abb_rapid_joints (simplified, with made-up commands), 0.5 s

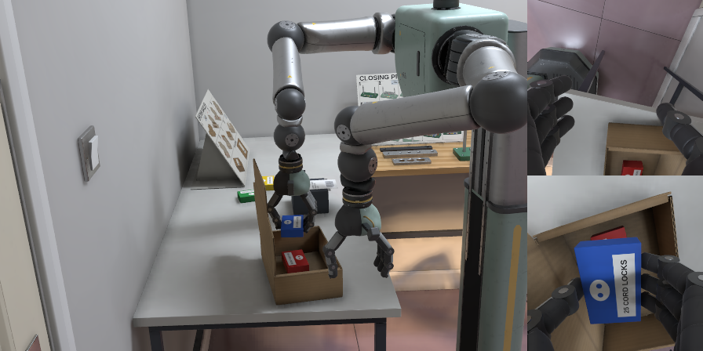R joints 94 -1 -115 91 -65 4 12, 454 56 922, -1 -1 -100, -98 17 1, 51, tips 0 -38 145, 23 31 146, 0 31 146, -23 31 146. L joints 97 78 -114 127 -76 -9 -39, 366 375 954, 0 0 -100, 100 5 0, 86, tips 0 52 145, 23 -50 147, 0 -51 147, -23 -51 147. Torso joints 823. Base. Camera 648 1521 1598, -8 -94 -34, -99 10 -6
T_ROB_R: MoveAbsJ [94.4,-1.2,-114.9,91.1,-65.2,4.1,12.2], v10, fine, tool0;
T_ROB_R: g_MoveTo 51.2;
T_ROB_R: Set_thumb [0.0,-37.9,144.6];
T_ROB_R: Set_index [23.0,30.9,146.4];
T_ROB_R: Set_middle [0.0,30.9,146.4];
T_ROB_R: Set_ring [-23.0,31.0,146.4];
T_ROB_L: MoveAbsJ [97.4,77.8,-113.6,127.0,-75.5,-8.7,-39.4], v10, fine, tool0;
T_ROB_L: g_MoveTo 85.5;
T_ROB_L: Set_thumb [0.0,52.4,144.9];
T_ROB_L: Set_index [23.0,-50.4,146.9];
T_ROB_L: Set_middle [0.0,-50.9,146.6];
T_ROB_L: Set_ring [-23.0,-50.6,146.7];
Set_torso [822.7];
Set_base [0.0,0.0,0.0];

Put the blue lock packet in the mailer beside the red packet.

T_ROB_R: MoveAbsJ [91.3,-18.9,-116.8,71.2,-64.2,9.4,-1.0], v300, fine, tool0;
T_ROB_R: g_MoveTo 36.2;
T_ROB_R: Set_thumb [0.0,-28.6,142.9];
T_ROB_R: Set_index [23.0,25.4,145.4];
T_ROB_R: Set_middle [0.0,25.3,145.4];
T_ROB_R: Set_ring [-23.0,25.4,145.4];
T_ROB_L: MoveAbsJ [97.5,77.6,-113.6,127.1,-75.7,-8.6,-39.0], v10, fine, tool0;
T_ROB_L: g_MoveTo 86.0;
T_ROB_L: Set_thumb [0.0,51.9,144.9];
T_ROB_L: Set_index [23.0,-49.8,146.9];
T_ROB_L: Set_middle [0.0,-50.4,146.6];
T_ROB_L: Set_ring [-23.0,-50.5,146.6];
